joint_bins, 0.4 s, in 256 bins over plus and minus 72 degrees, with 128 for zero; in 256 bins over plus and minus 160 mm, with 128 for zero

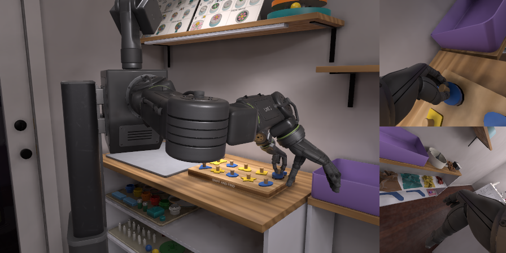R joints 113 97 -116 135 50 -77 74, 402 -400 218, 0 1 -100, 85 -52 0, 81, tips 13 -10 103, 18 89 104, 3 90 105, -11 90 102, -24 88 86. L joints 60 15 -68 61 30 -61 53, 674 88 65, 0 0 -100, -100 -7 0, 9, tips 12 -29 104, 19 -50 105, 5 -52 105, -9 -36 47, -18 -35 43. Torso joints 818. Base. Camera -94 -935 480, 33 93 -18, 94 -34 -1

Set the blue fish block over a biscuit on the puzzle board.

128 128 128 128 128 128 128 255 128 128 128 128 128 128 128 128 128 128 128 128 128 128 128 127 127 128 126 127 130 128 0 128 128 128 128 128 128 128 128 128 128 128 128 128 128 128 128 128 128 128
